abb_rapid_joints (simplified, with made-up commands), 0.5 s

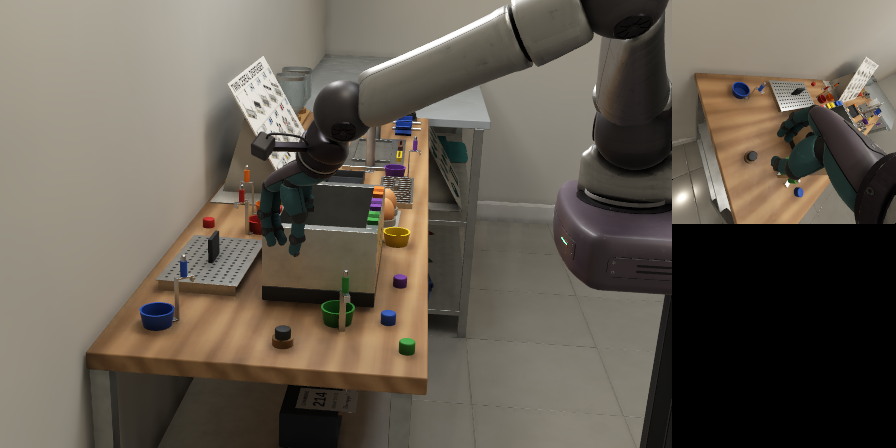R joints -69 54 -64 100 18 37 61, 549 115 164, -1 -1 -100, 65 -76 0, 31, tips 15 24 125, 24 70 125, 6 70 125, -10 40 66, -21 39 60. Torso joints 692. Base. Camera 376 1267 593, 8 -94 -33, -99 -10 3
MoveAbsJ [-69.0,54.0,-63.5,100.3,18.1,37.2,60.6], v10, fine, tool0;
g_MoveTo 31.0;
Set_thumb [14.5,23.7,124.6];
Set_index [23.6,69.9,125.0];
Set_middle [6.0,69.6,125.4];
Set_ring [-9.7,40.4,66.2];
Set_little [-21.2,39.1,59.8];
Set_torso [691.8];
Set_base [0.0,0.0,0.0];

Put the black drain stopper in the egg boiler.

MoveAbsJ [-68.9,54.4,-63.3,100.3,18.4,36.9,60.6], v150, fine, tool0;
g_MoveTo 31.2;
Set_thumb [14.6,23.4,124.6];
Set_index [23.6,70.0,125.0];
Set_middle [6.0,69.8,125.5];
Set_ring [-9.8,40.4,65.4];
Set_little [-21.0,39.1,59.9];
Set_torso [640.5];
Set_base [-0.1,-0.1,0.0];
